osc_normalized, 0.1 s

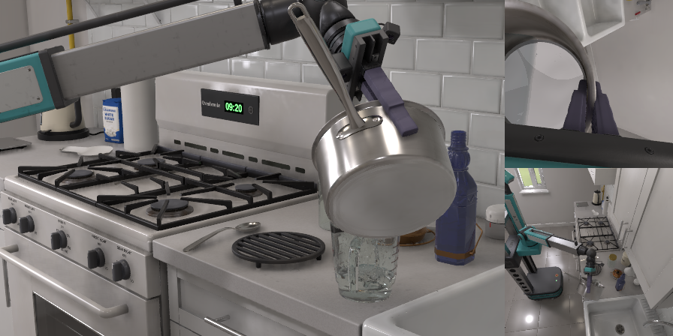R 616 -746 298, -16 -76 -63, -35 -55 76, 8. Camera -247 -1469 497, 61 76 -22, 77 -63 -2

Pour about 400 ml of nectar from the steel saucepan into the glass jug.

[0.004, 0.001, 0.002, -0.005, 0.003, 0.000, 1.00]
